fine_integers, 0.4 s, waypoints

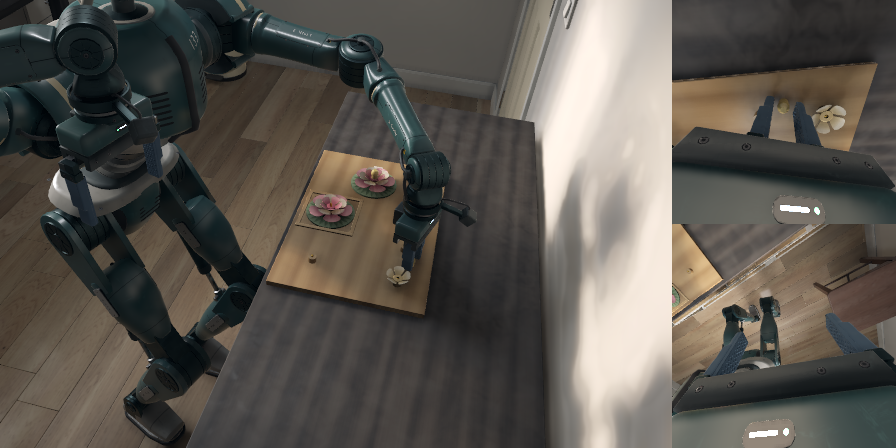R 293 -296 332, 0 0 -100, 0 -100 0, 110. L 589 89 35, 1 0 -100, -4 -100 0, 28. Base. Camera 814 -706 832, -33 67 -67, 87 49 5
29308,-29627,33196,-31415,14,-4,11000,58913,8942,3485,31388,-665,145,2813,0,0,0

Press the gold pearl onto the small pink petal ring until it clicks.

29302,-29624,33199,-31416,15,-5,11000,58883,8946,3458,31385,-665,143,13,-5,3,0
